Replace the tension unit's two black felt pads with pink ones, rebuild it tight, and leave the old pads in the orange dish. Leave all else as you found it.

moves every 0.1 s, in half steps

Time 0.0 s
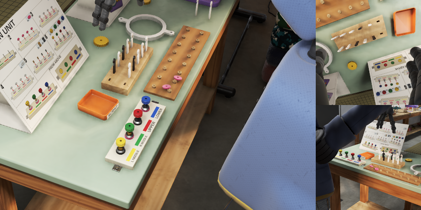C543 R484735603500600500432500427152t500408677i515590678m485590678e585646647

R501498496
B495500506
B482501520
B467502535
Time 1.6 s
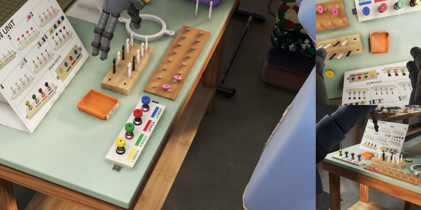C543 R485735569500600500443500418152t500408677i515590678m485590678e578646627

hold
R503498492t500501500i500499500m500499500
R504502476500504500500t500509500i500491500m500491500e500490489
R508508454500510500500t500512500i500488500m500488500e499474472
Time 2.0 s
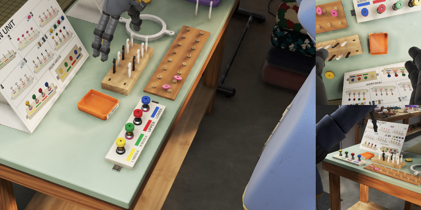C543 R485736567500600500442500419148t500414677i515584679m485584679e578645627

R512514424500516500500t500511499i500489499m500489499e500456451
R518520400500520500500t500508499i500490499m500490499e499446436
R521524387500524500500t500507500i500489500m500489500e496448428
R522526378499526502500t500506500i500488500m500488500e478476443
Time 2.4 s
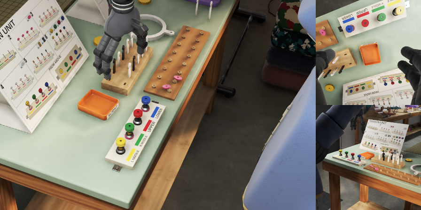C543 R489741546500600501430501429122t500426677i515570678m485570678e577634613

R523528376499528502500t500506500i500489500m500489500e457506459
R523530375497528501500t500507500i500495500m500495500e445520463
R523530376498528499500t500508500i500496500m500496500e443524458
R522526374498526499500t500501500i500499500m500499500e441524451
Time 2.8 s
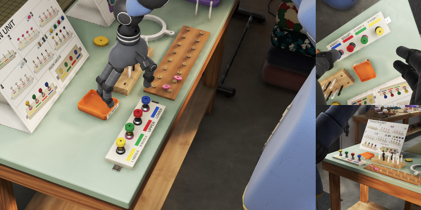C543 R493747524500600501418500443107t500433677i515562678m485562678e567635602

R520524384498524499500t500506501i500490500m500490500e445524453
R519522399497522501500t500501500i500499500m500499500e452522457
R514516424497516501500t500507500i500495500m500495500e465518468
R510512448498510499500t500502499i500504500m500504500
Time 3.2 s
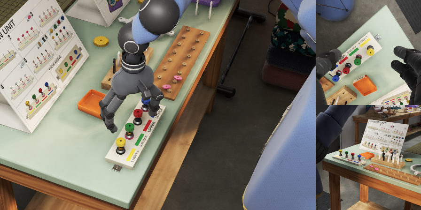C543 R497752501500600501409500458097t500438677i515557678m485557678e558639591

R506504472498506499500i500503500m500503500
hold
hold
hold
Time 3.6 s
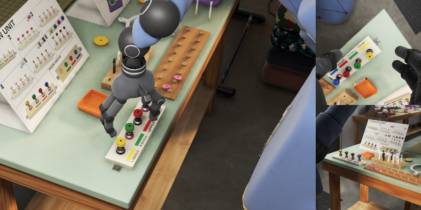C543 R498752499500600500409500459100t500438676i515560678m485560678e556640590

hold
hold
hold
R501498496
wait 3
R494518511t500509500i500492500m500492500
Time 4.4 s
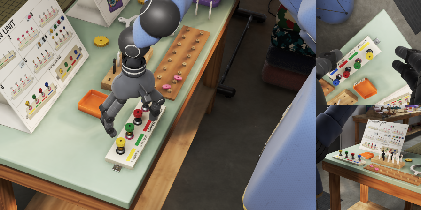C543 R498753499500600500409500459099t500438676i515560678m485560678e556640590

R484542526502498501500t500513500i500488500m500488500
R474566544500496500500i500488500m500488500
R469578551t500506500i500488500m500488500e480544533
R475570546500498500500t500511500i500488500m500488500
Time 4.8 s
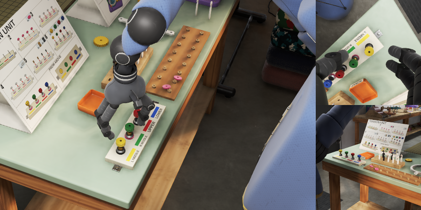C543 R492767509501600500409501458072t500451676i515545678m485545678e552647595

R483548530501498503500t500511500i500488500m500488500
R493524514t500511500i500488500m500488500
Rt500505500i500495500m500495500
Rt500505500i500495500m500495500
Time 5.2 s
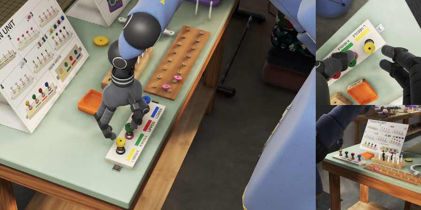C543 R490772512500600500410500457049t500463676i515534678m485534678e551651598

Rt500501500i500499500m500499500
R499498497t500507499i500494499m500494499
Rt500503500i500499500m500499500
Rt500507499i500494499m500494499
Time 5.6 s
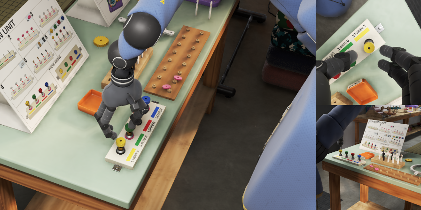C543 R490772512500600500410500457037t500469676i515529678m485529678e551651598

Rt500499500i500501500m500501500
hold
hold
Rt500499501
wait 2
R501514498500506500500
R501532498501512498500t500510498i500493499m500493499
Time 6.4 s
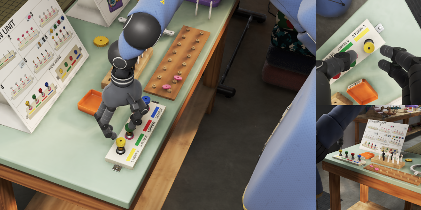C543 R490773512499600500409500458042t500467677i515531678m485531678e550652598

R499546497501514498500t500504500i500498501m500498501
R499550496500512500500t500510498i500493499m500493499e478532503
R501542496t500521492i500483495m500483495
R503528497t500498500i500499500m500500501
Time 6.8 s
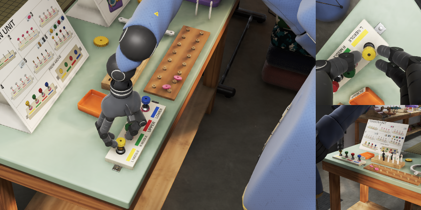C543 R490783512500600500406501466019t500480674i515522676m485522676e546658598

Rt500491503i500505502m500505502
R499506497t500487505i500510503m500509503
R499504497i500505501
Rt500499500i500501500m500501500
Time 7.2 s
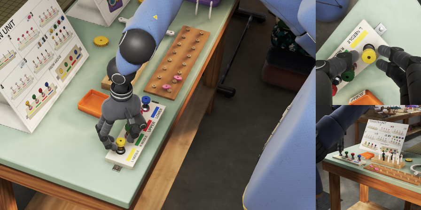C543 R490785512500600500406500465034t500471677i515527678m485527678e545659598

Rt500505500i500496500m500495500
Rt500506500i500495500
Rt500506500i500495500m500495500
Rt500506500i500495500m500494500
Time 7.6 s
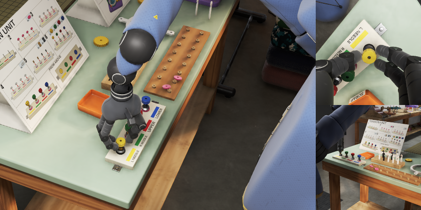C543 R490785512500600500406500465024t500476677i515523678m485522678e545659598

R501500498500498500500t500506500i500495500m500494500
Rt500500499i500495500m500494500
Ri500495500m500500499
R499502497t500505498i500499499m500497498
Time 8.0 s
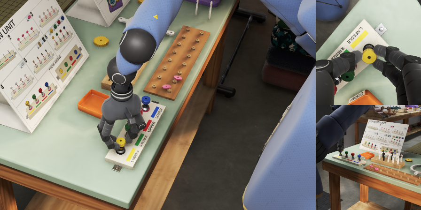C543 R490785512500600500406500465020t500476677i515519678m485519679e545659599

Rt500510498i500497499m500495498
R501500498500498500500t500513497i500496498m500493498
R501498498500492500500t500513496i500494498m500492498
R499500497500458500500
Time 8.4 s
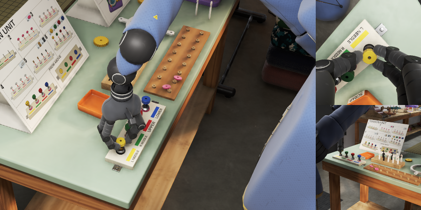C543 R490785512500600500407500462017t500479677i515519678m485519678e545659599

R498500499500420500500m500491497e508476484
R498498499500402500500
R499498497500400500500i500493497e512468477
R499500497500398500500
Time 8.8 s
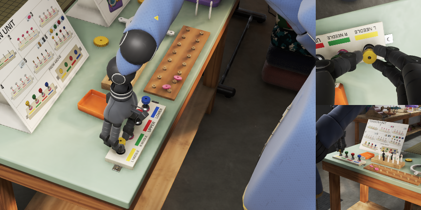C543 R490785512501600500441500420017t500479677i515518678m485518678e547653595

R499498497500398500500e511468474
R499498497500400500500
R499498496500400500500e512470472
R499498496500400500500
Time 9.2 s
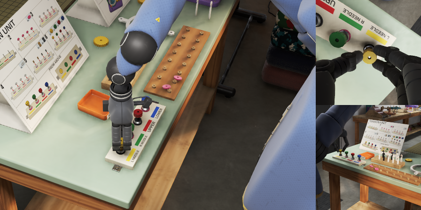C543 R490785513500600501520500402017t500479677i515518678m485518678e550646589

R499498496500398500500e513468469
R499498496498396499500
R499498496498394499500e515470465
R500498494500396500500
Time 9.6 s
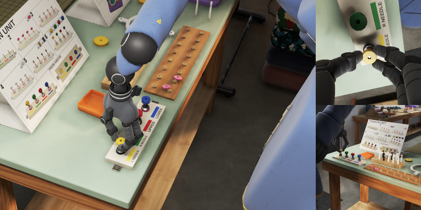C543 R489785512500600500582500443017t500479677i515518678m485518678e553639582

R502498494500396500500e514470460
R502498494500396500500
R502498494498394499500e513472462
R501498496498396499500
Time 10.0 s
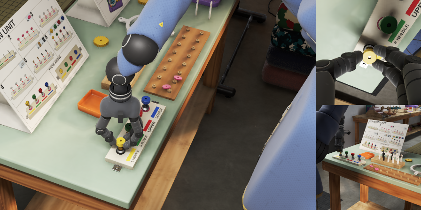C543 R489785512500600500599500516017t500479677i515519678m485518678e557632573

R503498497500396500500
R503498497500394500500e516476455
R503498497500394500500
R503498497500396500500e515478452
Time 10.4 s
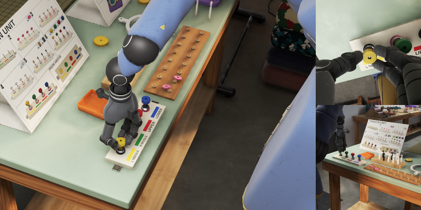C543 R489785512500600501559499580017t500479677i515519678m485519678e560627563

R503498499500402500500
R503498499500408500500e502496488
R503498499498414499500
R502498501498414499500e499502504
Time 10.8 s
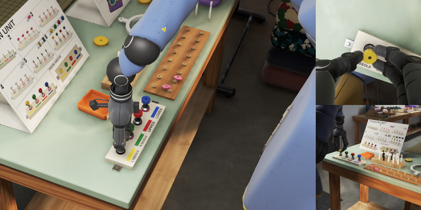C543 R490785511500600501503499600017t500480677i515519678m485519678e562624558

R503498499500414500500e496504505
R502498501500414500500
R502498501500416500500e495504507
R502498501500414500500
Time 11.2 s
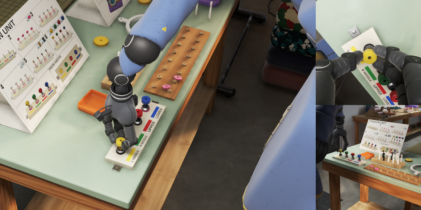C543 R490785512500600500437500577017t500479677i515519678m485519678e562624558

R500498500500434500500
R501498498500466500500
hold
hold
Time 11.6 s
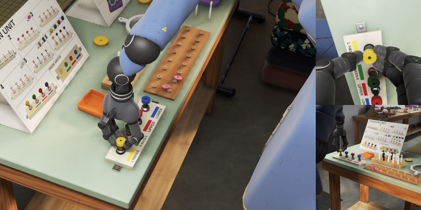C543 R490785512501600500416500554017t500479677i515519677m485519678e563623556

Rt500508497i500495498m500494498e495508515
R500498500t500503499i500498499m500498499e491512524
R500496500502502501500t500499500i500501500m500501500e492512529
R501494498502510501500t500498500i500502500m500502500e490512528
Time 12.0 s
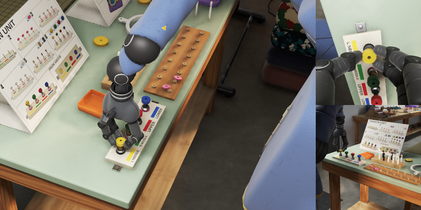C543 R490785512500600500417500555019t500478677i515519677m485519678e562625560

R501496498500544500500t500498500i500504500m500504500
R501496498499582502500t500497500i500505500m500504500
R501498498502602501500t500496499m500505500
R501498496502604501500i500503500e480528538
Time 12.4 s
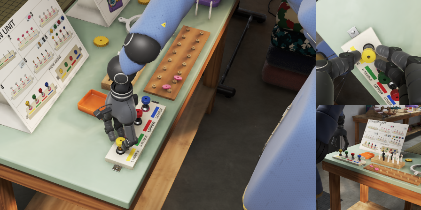C543 R490784512500600500454500589027t500474677i515524678m485524678e559629569

R501500496500604500500
R501498496500606500500e481530540
R499498497500604500500
R499498497502606501500
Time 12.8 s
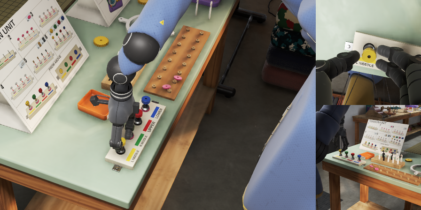C543 R490784512500600500529500596031t500472676i515525678m485526678e556635578

R499500497502604501500e480534533
R501500498502604501500
R501498498500602500500e483534530
R501498498500600500500
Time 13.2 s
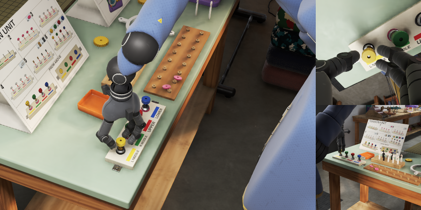C543 R490784512500600500587500549031t500472676i515525678m485526678e552642586

R500498500500600500500
R499498497502602501500e482534526
R500500500503600499500
R501498498500600500500e484534522
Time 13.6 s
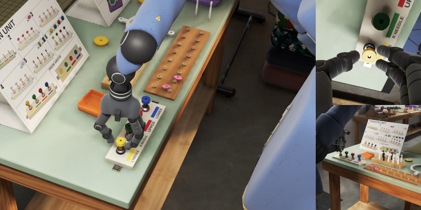C543 R489784512500600500597500477031t500472676i515525678m485526678e549649591

R501500498500600500500
R503498499500600500500
R503500499502598501500e484534520
R503498499502592501500
